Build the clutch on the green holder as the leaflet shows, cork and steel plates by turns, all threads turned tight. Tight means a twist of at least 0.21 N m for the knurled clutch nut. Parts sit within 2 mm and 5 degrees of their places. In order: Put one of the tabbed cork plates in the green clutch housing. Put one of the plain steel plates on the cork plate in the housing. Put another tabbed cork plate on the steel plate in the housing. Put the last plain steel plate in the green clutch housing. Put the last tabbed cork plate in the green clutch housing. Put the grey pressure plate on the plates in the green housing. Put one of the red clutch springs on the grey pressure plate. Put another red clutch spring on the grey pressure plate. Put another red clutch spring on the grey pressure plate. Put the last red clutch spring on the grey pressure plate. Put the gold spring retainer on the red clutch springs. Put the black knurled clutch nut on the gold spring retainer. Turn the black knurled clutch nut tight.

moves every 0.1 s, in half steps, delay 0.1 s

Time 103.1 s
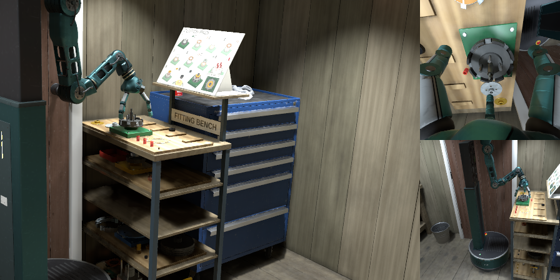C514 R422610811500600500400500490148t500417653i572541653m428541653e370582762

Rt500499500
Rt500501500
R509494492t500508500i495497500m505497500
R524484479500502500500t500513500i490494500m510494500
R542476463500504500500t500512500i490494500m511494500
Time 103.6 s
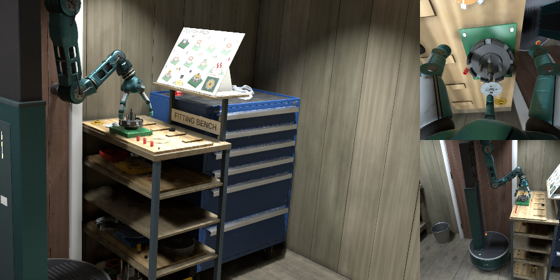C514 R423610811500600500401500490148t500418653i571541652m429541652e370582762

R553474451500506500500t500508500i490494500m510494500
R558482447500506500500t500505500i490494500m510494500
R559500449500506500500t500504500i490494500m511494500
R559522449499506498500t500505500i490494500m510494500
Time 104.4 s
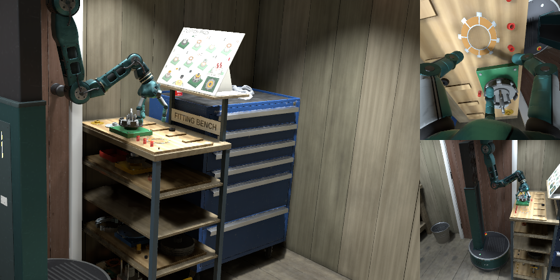C514 R445612791499600500400499498093t500439653i545526653m456526652e376582760

R548552458500506497500t500509500i490494490m510494489
R542546463500504497500t500509500i489494485m511494486
R535538467499504498500t500511496i490494489m509495490
R529530475499504498500t500512491i496498494m503498495
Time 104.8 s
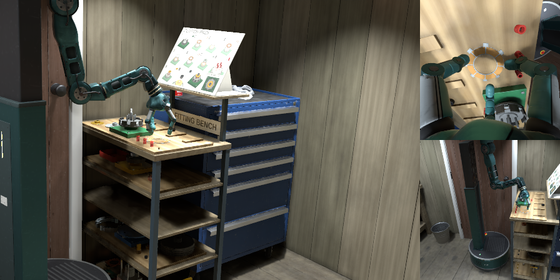C514 R455623782499600500400499502064t500450653i531518642m470518641e378581758

R521522482t500511488i497498499m503498499
R514514488t500512489i498499500
R508508493t500508497i497498499m503498499
Rt500503501i492495496m508495496
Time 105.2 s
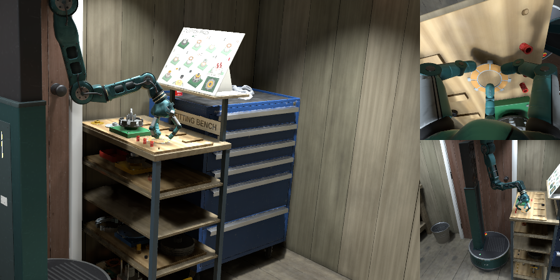C514 R459628778500600500400500504045t500466640i525515637m475515637e380581758

Rt500497501i500500499m499500500
R500498500t500500496i502501501m498501501
Rt500502496
Rt500501498i499500500m501500500
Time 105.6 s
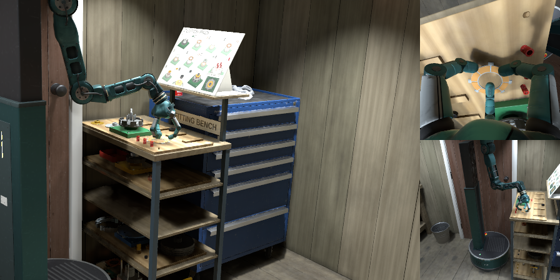C514 R460628778500600500400500504040t500468639i523513635m477513636e380581758

R499504498500502500500t500500499i501500500m499500500
R500510497500506500500t500502499
R499518496500506500500
R499524498t500502500
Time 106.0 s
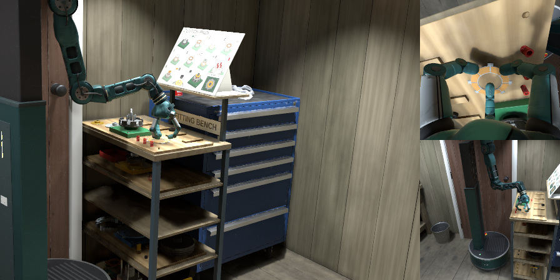C514 R460629777500600500400500505040t500470637i524514636m476514636e380581758

R499524498
R500516500
hold
hold
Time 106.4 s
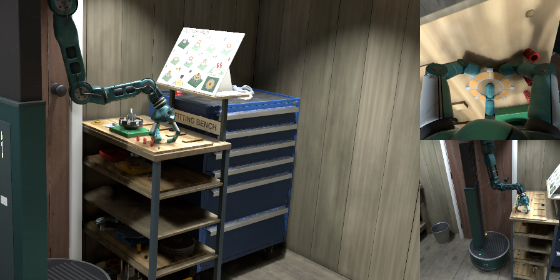C514 R460633777500600500400500507040t500472636i524514636m476514636e380581758

hold
Rt500505500i496498500m504498500
hold
Rt500504500i496498500m504498500
Rt500503500i496498500m504498500
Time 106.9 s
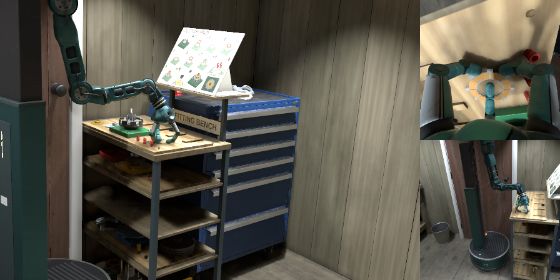C514 R460633777500600500400500507033t500476636i522513636m478513636e379581758

Rt500503500i496498500m504498500
Rt500503500i496498500m504498500
Rt500503500i496498500m504498500
Rt500504500i496498500m504498500
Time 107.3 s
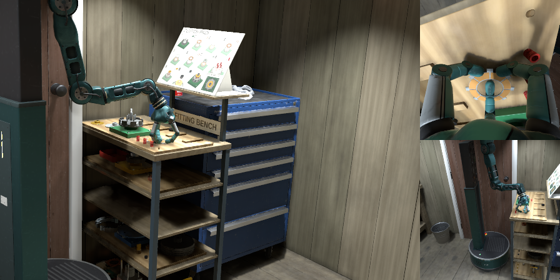C514 R460633777500600500400500507024t500479637i518510636m482510636e379581758

Rt500504500i496498500m504498500
Rt500504500i501500500m500500499
Rt500501498i498499498m503498497
Rt500502497i496497496m506497495
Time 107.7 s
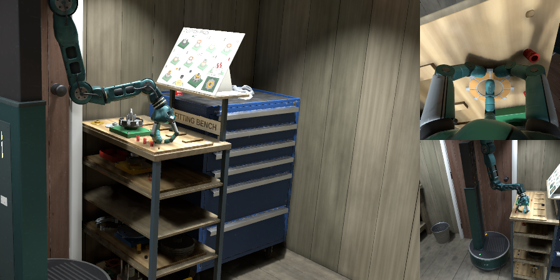C514 R460633777500600500400500507019t500483637i516509637m483510637e380581758

Rm506496496
Rt500501499i496498498m506497497
R500500500
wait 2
R500492500
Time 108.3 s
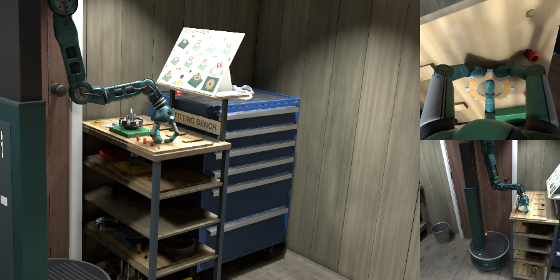C514 R460633777500600500400500507019t500483636i515509636m483510637e380581758

R500484500
R501474502
R501472504500502500500i496499498
R509476519500510500500t500499500i498500499m505497496
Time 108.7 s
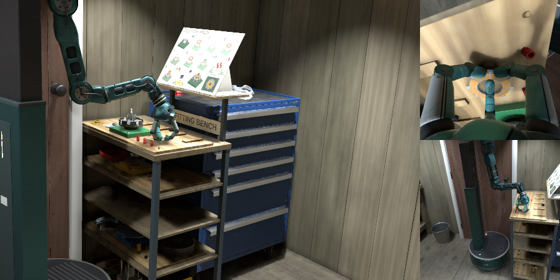C514 R460630777500600500400500507019t500483636i515508636m483510637e380581758

R516488537500520500500i498500499
R524494558501530502500i498500499m506497496
R529500573501538502500i498500499
R533500580500542500500t500501500i497500499
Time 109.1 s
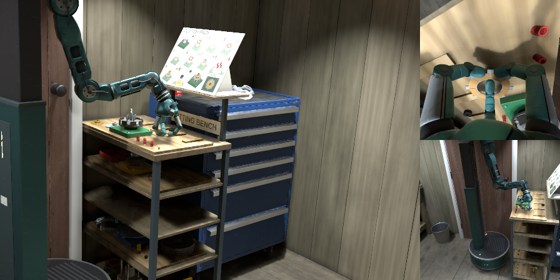C514 R463627786500600500403500523020t500482636i515509636m483510637e385580762

R533500580500542500500i497499499m506497496
R529498570500538500500i496499498m507496495
R524502558500532500500i496499498
R516512539500520500500i496499498
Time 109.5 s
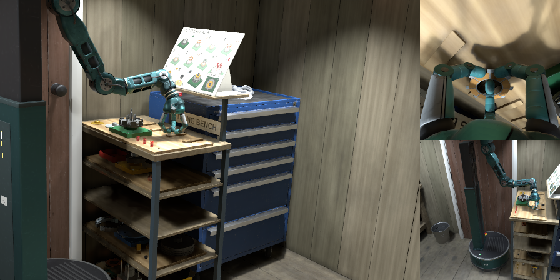C514 R470627801500600500413500549019t500482636i515509636m483510637e398573773

R508522522500510500500i496499498
R504518507i498500499m505497496
R501510502502502499500i498500499
Ri498500499
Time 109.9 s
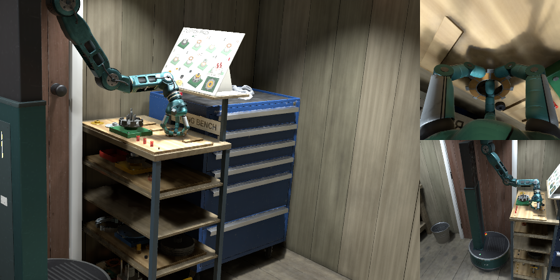C514 R472631805499600500417500555020t500482636i515509636m483510637e402569779

Ri498500499
Ri497500499
Ri497500499
Rt500501500i498500499m504498497
Rt500501500i499500500m501499499
R500498500t500499500i501500500m499500500
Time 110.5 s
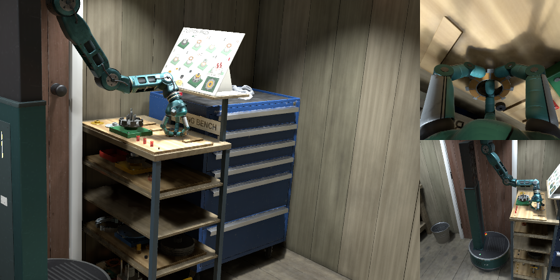C514 R472631805500600500417500556020t500482636i515509636m483510637e402569778

Rt500498500i501501500m499501500
Rt500497500i502501500m498501500
Rt500494500i506503500m495503500
Rt500489500i510506500m491505500
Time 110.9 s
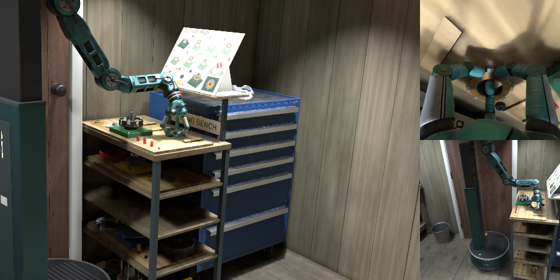C514 R472631805500600500417500556022t500480636i516509636m482510637e402569778

Rt500488501i511507501m490506501
hold
Rt500496501
Ri502501501
